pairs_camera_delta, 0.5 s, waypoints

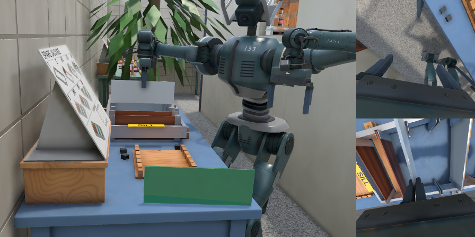R -152 -148 1556, -5 97 23, -17 -23 96, 5. L 341 -36 1096, -4 97 22, -71 -18 68, 110. Base. Camera 417, 5 -97 -22

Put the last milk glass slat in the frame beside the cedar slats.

R: position x=-2 y=+6 z=+3 rotation rx=+0.3 ry=+0.1 rz=+0.3 grip=-5 | L: position x=+0 y=+0 z=+0 rotation rx=+0.2 ry=-0.2 rz=+0.7 | base forward=+0 left=+0 turn_left=+0.0
